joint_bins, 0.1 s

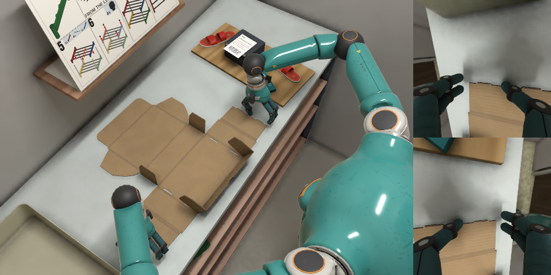R joints 92 75 -74 99 -81 88 43, 464 -295 26, -22 -1 -97, -97 -2 22, 67, tips 0 -43 146, 12 41 147, -12 41 147. L joints 92 72 -72 91 -83 93 34, 490 308 27, -24 4 -97, 96 -10 -24, 66, tips 0 43 146, 12 -41 147, -12 -41 147. Torso joints 408. Base. Camera 121 565 1195, 32 -47 -82, -83 -56 0

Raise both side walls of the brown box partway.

129 129 129 129 129 130 129 140 128 128 128 128 128 128 128 128 128 129 129 129 129 129 129 129 137 128 128 128 128 128 128 128 128 128 128 128 128 128
